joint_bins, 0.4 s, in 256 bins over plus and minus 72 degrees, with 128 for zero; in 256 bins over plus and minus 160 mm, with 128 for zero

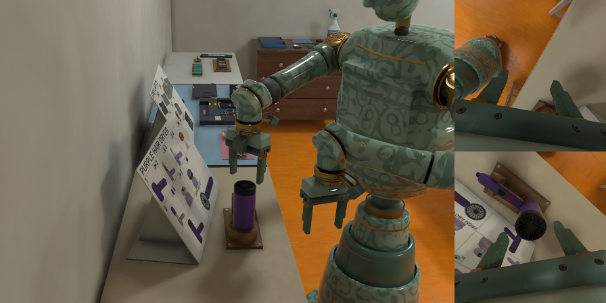R joints 75 0 -58 65 107 -137 82, 543 -5 203, 1 0 -100, -40 92 0, 76. L joints 74 46 -71 102 115 -117 -9, 478 238 168, 0 0 -100, 98 -19 0, 72. Torso joints 356. Base. Camera 1128 947 780, -44 -80 -42, -88 48 2

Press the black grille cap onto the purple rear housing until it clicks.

138 142 116 151 155 123 149 176 128 128 128 128 128 128 128 166 128 128 128 128
